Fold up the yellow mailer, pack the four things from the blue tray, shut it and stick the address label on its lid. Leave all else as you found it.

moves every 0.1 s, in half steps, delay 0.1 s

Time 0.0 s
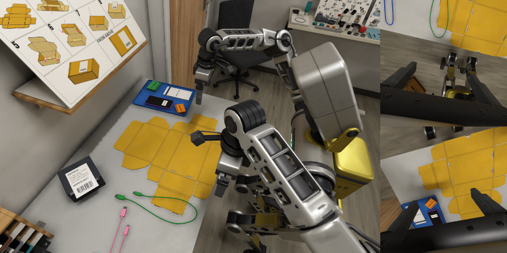C549 R520633409500600500466500406110e585591435 L530625317500600500534500594110e566590258

hold
R500496500 L500496500
R500484500e500484500 L500484500e500484500
R500470500e500468500 L500470500e500468500
R500458500e500460500 L500458500e500460500
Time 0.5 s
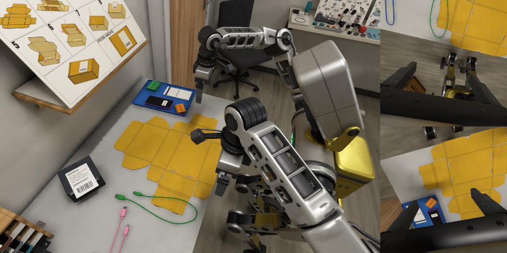C549 R520630409500600500466500406110e585590435 L530622317500600500534500594110e566589258

R500448500e499458496 L500450500e501456504
R500452500e500458498 L500452500e500456502
R500458500e500458500 L500456500e500458500
R500462500e500460500 L500460500e500460500
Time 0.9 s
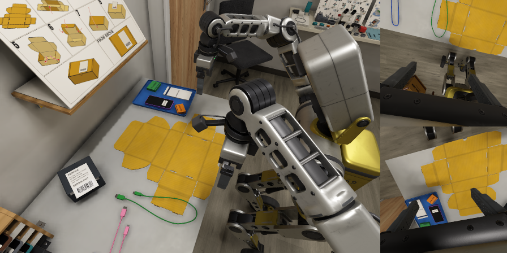C549 R520620409500600500466500406110e585581435 L530612317500600500534500594110e567580258

R500462500e500462500 L500462500e500462500
R500462500e500462500 L500462500e500462500
R500462500e500460500 L500462500e500460500
R500460500e500460500 L500460500e500460500
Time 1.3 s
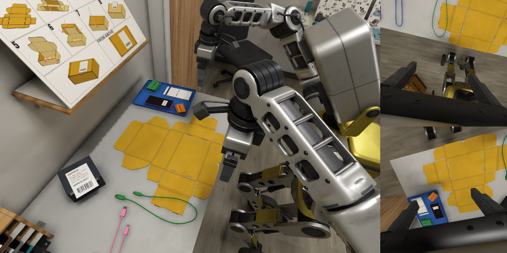C549 R520611409500600500466500406110e585572435 L530603317500600500534500594110e566571259

R500462500e500460500 L500462500e500460500
R500472500e501462504 L500472500e499464496
R500486500e501474504 L500486500e499478496
Re500492502
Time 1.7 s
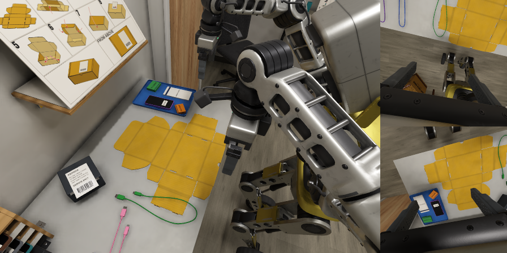C549 R520604409500600500466500406110e585563435 L530596317500600500534500594110e566562258

hold
hold
hold
B500500498
B500500487
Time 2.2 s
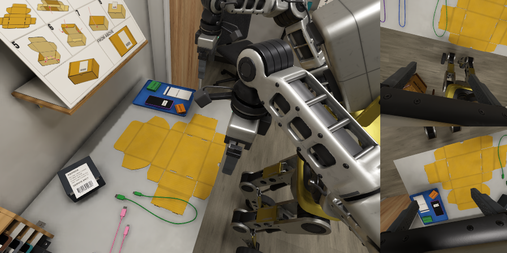C549 R520604409500600500466500406110e586562435 L530596317500600500534500594110e566561258

B500500470
B500500453
R501500504 L501500504 B500500443
B500500440
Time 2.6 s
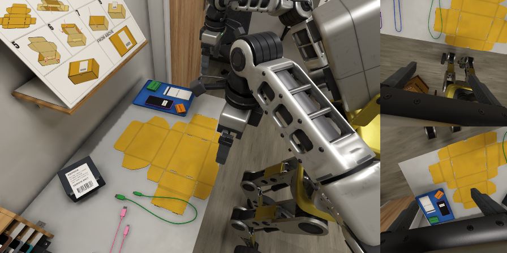C549 R525604417500600500458500409110e593562438 L527596325500600500542500591110e559561263

B500500443
B500500453
B500500469
L499500498 B499500488
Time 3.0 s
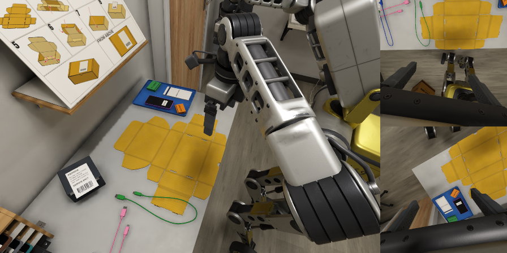C549 R538604434500600500443500418110e608562442 L524596342500600500557500582110e545561276

R498498496 L498500496 B490500499
B475500502
B461500501
B454500500
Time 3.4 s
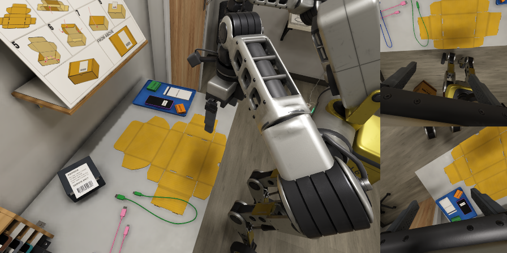C549 R543604433501600500442500419110e614562440 L527596342501600500559500581110e547561275

B457500500
R498502501 B469500500
B487500501
B499500509
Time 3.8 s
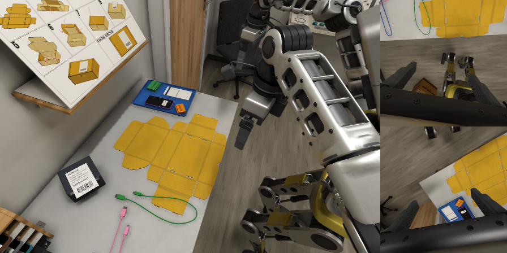C549 R558603421500600500442500419110e628562429 L543595330500600500558500581110e562561264

B503500525
L499500498 B502500542
B500500554
R499498496 B499500560
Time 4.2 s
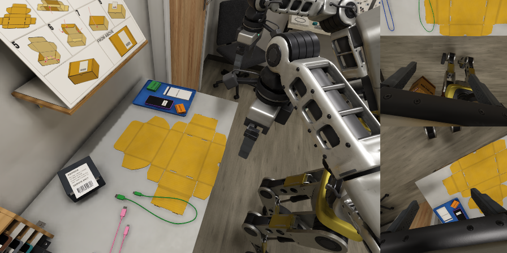C549 R552604416500600500448500415110e622562428 L543596323500600500553500585110e567561258

B499500558
B500500548
L500500500 B500500533
B500500514
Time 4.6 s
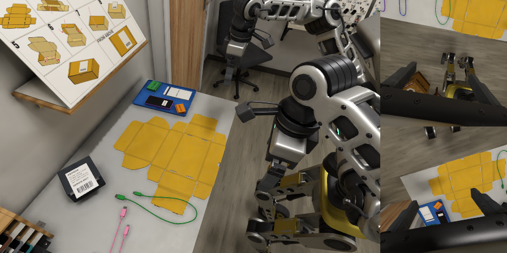C549 R540604398500600500463500407110e607562422 L547596306500600500537500593110e582561246

R503502504 L500500502
hold
hold
hold
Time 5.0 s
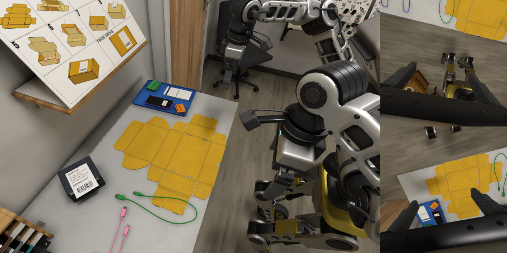C549 R539604396500600500465500406110e605562422 L548596304500600500535500594110e584561245

E499501
E486511
E466528
E451540
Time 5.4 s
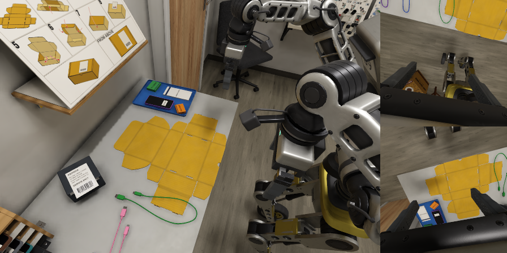C549 R539604396500600500465500406110e605562422 L548596304500600500535500594110e584561245

E456536
hold
hold
hold
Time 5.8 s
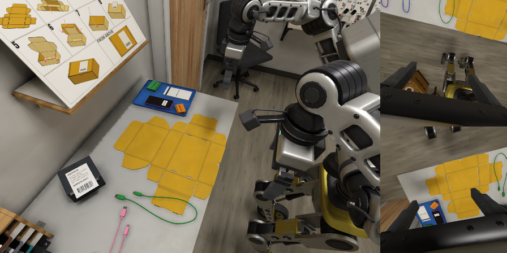C549 R539604396500600500465500406110e605562422 L548596304500600500535500594110e584561245

hold
hold
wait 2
L480514452505466502460
L463530405510434505460
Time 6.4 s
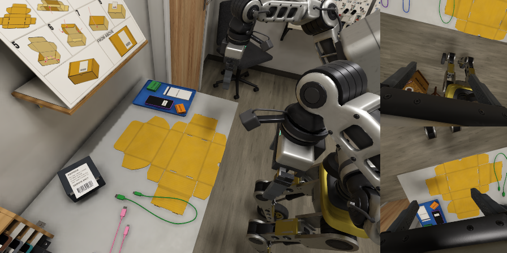C549 R539604396500600500465500406110e605562422 L547596303500600500532500595107e584561245

L461540393517426505460
L465546404518426502460
L467556421523430498460e514596439
L468564435526434495488e516592451
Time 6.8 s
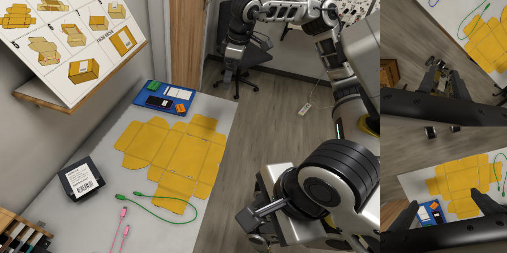C549 R539604396500600500465500406110e605562422 L539605281494599512476487596024e588578229

L469566456527442492500e517578464
L468566478526448490500e514560475
L465568498527452486500e505548485
L459572517528456483500e499534492
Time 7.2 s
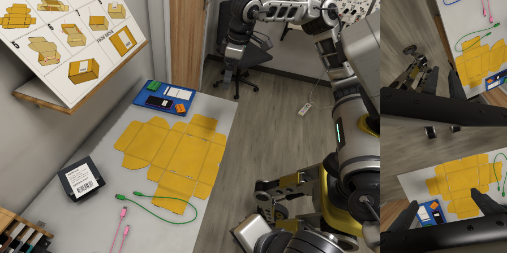C549 R539604396500600500465500406110e605562422 L532620273492595531438471573022e591596221

L456574537527460481500e478540499
L456570559525466480500
L457568575518472480500e427598521
L462564587511476479500e416610537
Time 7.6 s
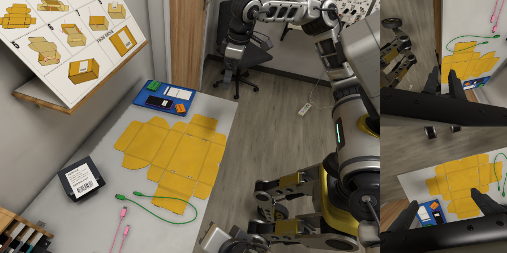C549 R539604396500600500465500406110e605562422 L522636283495588547416471546022e586607221

L468560593503480480500e413602558
L475556594494486483500e417580569
L485562587486488486500
L491564574478492491500
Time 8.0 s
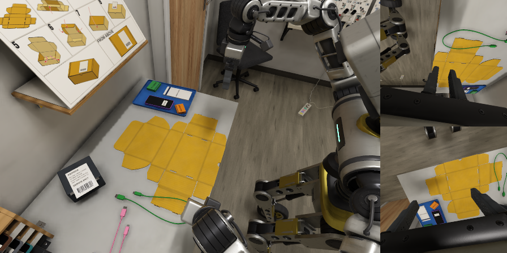C549 R539604396500600500465500406110e605562422 L516650303502589546407484533022e567629232

L497568555468496495500
L501570536461498499500
L502572510455498504500
L501572485449500506500e475492531
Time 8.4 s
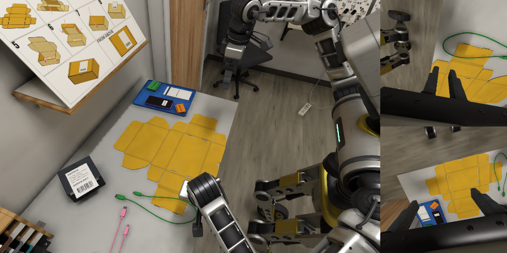C549 R539604396500600500465500406110e605562422 L515665314503598522406496533022e555636247

L501586480462502506500e490494512
L501606491
L501584497
L499534498
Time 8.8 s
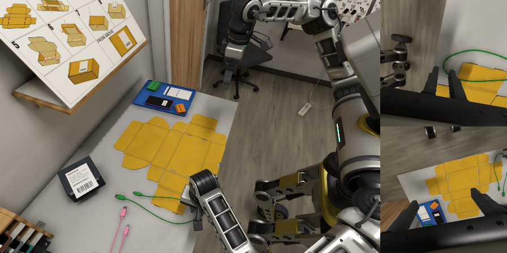C549 R539604396500600500465500406110e605562422 L516686311501600500406501534022e553638251

L500504500
hold
hold
L500506500
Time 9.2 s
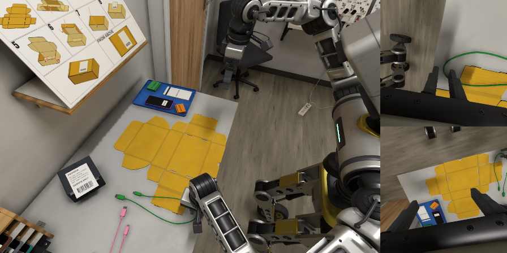C549 R539604396500600500465500406110e605562422 L515687311500600500406500534022e554639250

L500518500
L500526500
L500526500
L500516500
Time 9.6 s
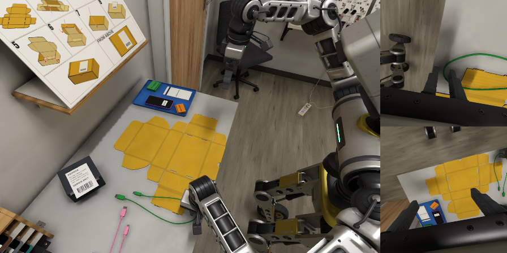C549 R539604396500600500465500406110e605562422 L515691311500600500406500534022e555640250

L500506500
hold
hold
L500500500498500501478
hold
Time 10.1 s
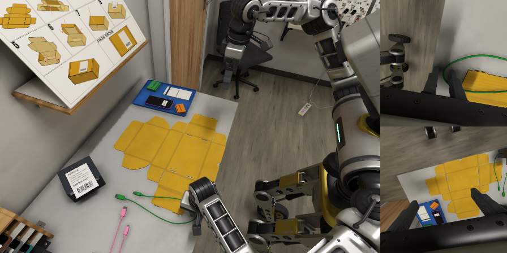C549 R539604396500600500465500406110e605562422 L515693311500600500406500534022e555641250

hold
hold
L500494500
L500472500
L496454495500504500500
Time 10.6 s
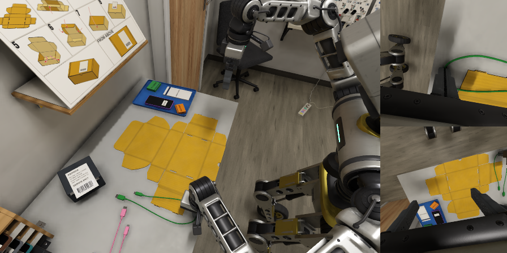C549 R539604396500600500465500406110e605562422 L515692311500600500406500534002e555641251

L487450481500512500500
L477454468502522499500
L465454451500532500500
L458460439500538500500
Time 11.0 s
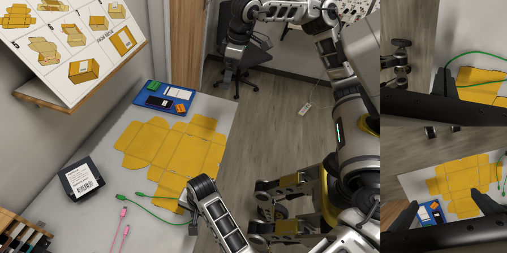C549 R539604396500600500465500406110e605562422 L513682307500600500409500542002e554636249

L459480441500538500500
L460502442498536501500
L458528443498538501500
L458544445500538500500
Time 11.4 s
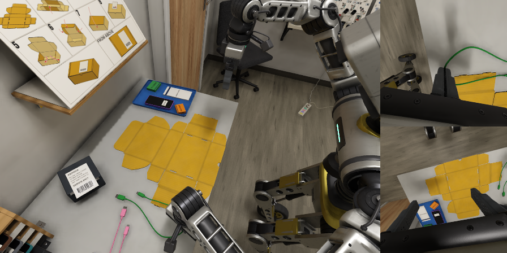C549 R539604396500600500465500406110e605562422 L504677294500600500425500566002e555632245

L466548453500530500500
L475544467498522501500
L487542483
L497538497501504502500
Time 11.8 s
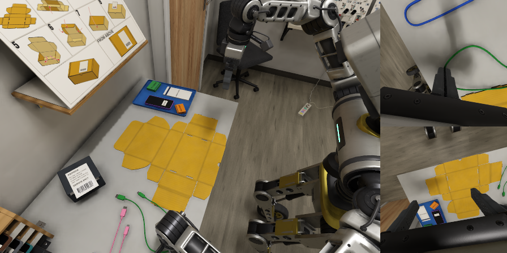C549 R539604396500600500465500406110e605562422 L496687284500600500442500582002e556633245

L500522500
hold
hold
R482544520498524505460 L500500500500500500520
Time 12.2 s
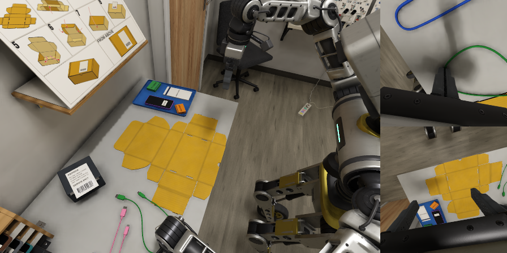C549 R539604396500600500465500406110e605562422 L496692283500600500444500583002e557635245

R461588540496550508460 L500494500
R457606550495558508460 L499464503
R457604550495558510460 L498436505500502500500
R458600548496556512460 L494442513501508502500
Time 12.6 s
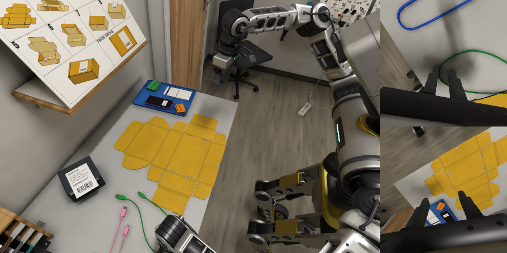C549 R532619403495600498439496421062e603567428 L495689284500600500444500583022e556634244

R458602548495556510468e482552532 L487466528500514504500
R456602548495558510500e478562532 L472488557498530507500
R457602550495558510500e476566528 L457500586498544511500
R457600550496558512500e477562519 L449506604497552516500
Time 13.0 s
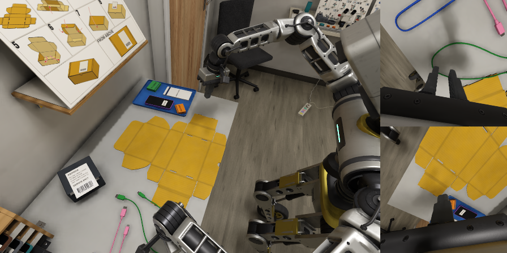C549 R523642414487599499412488454000e599578434 L492681290496600500455498589022e553632249

R457600550496558512500e475568513 L447508611498558518500
R457600550497556510500e474572505 L446508614498560518500
R457602550495556510500e471574498 L446508614498558518500
R456602548496558512500e473578491 L446508614498558518500
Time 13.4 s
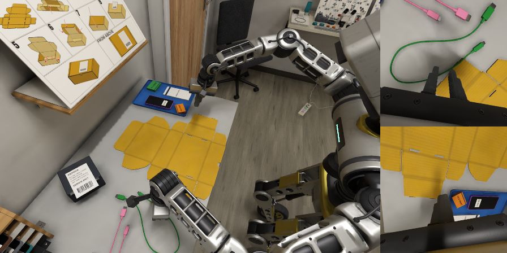C549 R514665425480598503402480497000e593593437 L481682315485599502497497600022e544634267

R462594546498554511500 L450508606498554518500
R476556528498532507500 L468504565500534511500
R490516508
hold
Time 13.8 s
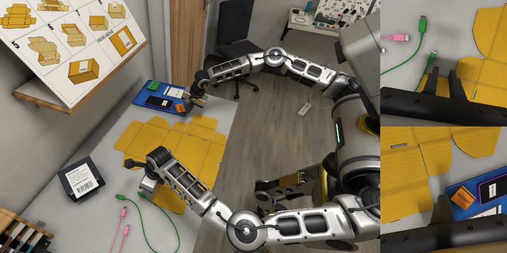C549 R506684434476597508409475532000e588608434 L471684336476597508533500594022e540632285

hold
hold
L500500500
R497502492 L501510502500500500478
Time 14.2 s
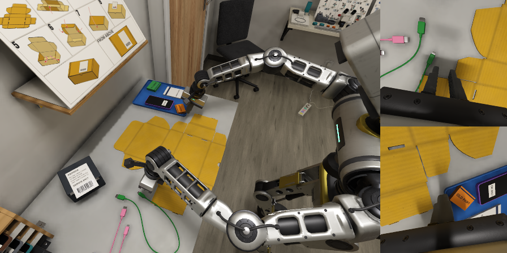C549 R506684434476597509409474532000e588608434 L471683335476597509534500594022e540633285

R492510479 L503530501
R492518473 L504544500
R495526481 L504542499
R502532493500502500500 L504528499
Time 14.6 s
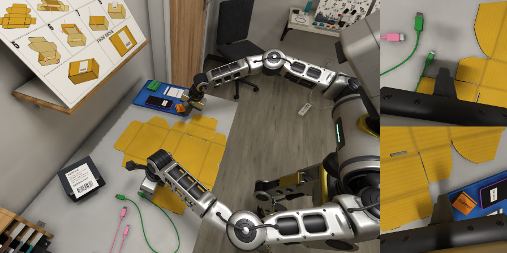C549 R505686430476597509409474532000e586609432 L471689335476597509534500594000e540635285

R503536497 L502514499
R504526499
R502514499 L500504500500500500500
hold
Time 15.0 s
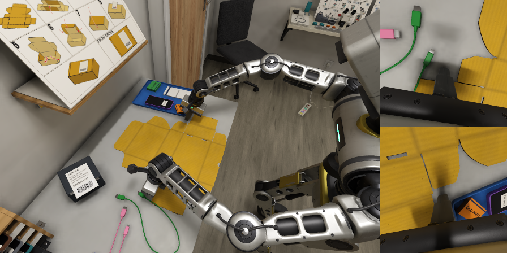C549 R505692429476597509409474533000e585613431 L472692335476597509534500594000e541636285

hold
R519502493499500498500 L518502491499500498500
R538500486499500496500e515482529 L537500484499500496500
R549500482497498492500e521486533 L548500480497500492500
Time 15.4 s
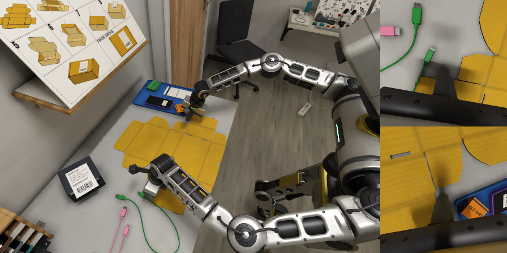C549 R508692428476597509409475533000e586612432 L474692334476597509534500594000e541637283

R549500482497500491500 L549500482497500491500
R547500483496500489500 L548500485496500489500
R549500482496500489500 L549502482496500489500
R549500482496500489500 L547500483496500489500
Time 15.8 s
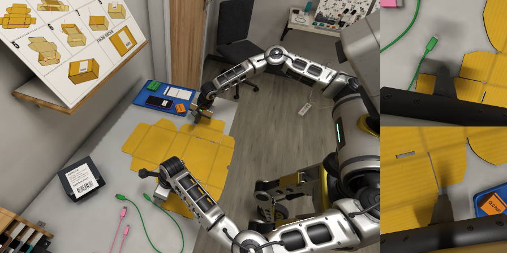C549 R518692424483598506407482533000e590608438 L485692330483598506534500594000e543638275

R549502482496500489500 L549500482496500489500
R549502484496500489500 L549502484496500489500
R543496484496502489500 L543500484497500491500
R517476494490506491500 L525484493498500494500
